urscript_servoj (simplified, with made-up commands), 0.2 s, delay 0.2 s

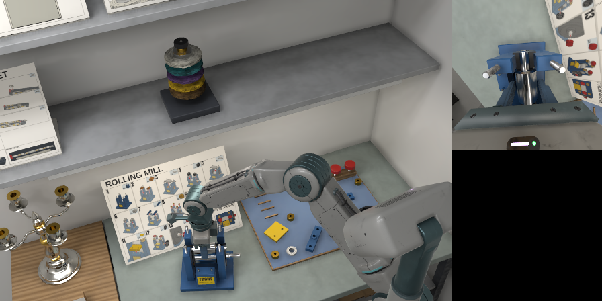R joints -25 45 23 85 -21 54 -17, 509 380 119, 0 0 -100, 95 -31 0, 48. Torso joints 579. Base. Camera -442 553 1417, 71 -20 -68, -33 -94 -6
servoj([-0.4405, 0.7936, 0.4076, 1.4820, -0.3590, 0.9340, -0.3007])
rq_move(143)
set_torso([0.579])
set_base([0.000, 0.000, 0.0000])

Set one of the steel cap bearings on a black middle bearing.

servoj([-0.4200, 0.7098, 0.4294, 1.4456, -0.3191, 1.0493, -0.3195])
set_base([0.000, 0.000, 0.0002])
